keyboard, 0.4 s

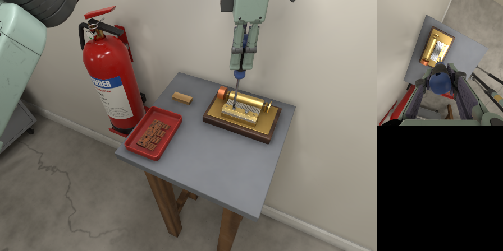R 92 320 439, 0 100 0, -3 0 -100, 32. Base. Camera 547, -4 78 62, 100 5 0

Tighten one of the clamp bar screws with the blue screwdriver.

> d2 q52 x9
